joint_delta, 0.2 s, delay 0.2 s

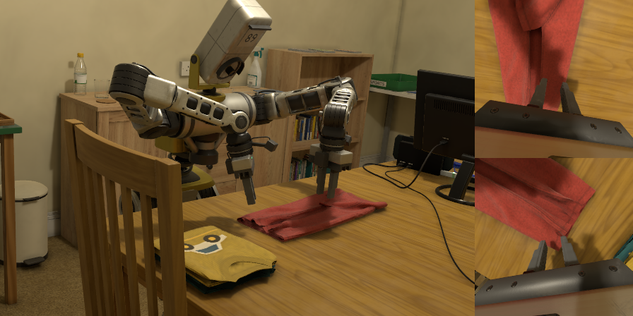R joints 129 44 -123 130 -82 56 38, 367 -117 821, 21 19 -96, 67 -74 0, 28. L joints 111 17 -106 81 -68 84 -34, 482 50 843, -1 0 -100, 100 -7 -1, 28. Torso joints 225. Base. Camera 1355 -1162 1302, -69 68 -25, 69 72 8

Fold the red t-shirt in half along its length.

R523481467570362478795500 L450355530331495510360500
